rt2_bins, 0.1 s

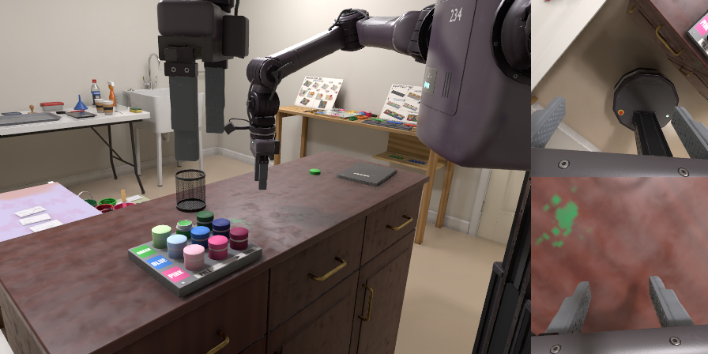R 440 -350 85, 1 0 -100, 26 -97 0, 60. L 450 244 342, 0 0 -100, 0 -100 0, 110. Base. Camera 355 632 429, 7 -95 -32, -100 -8 3

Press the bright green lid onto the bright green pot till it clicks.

0 120 111 127 128 128 128 116 128 128 128 128 128 128 0 128 128 128
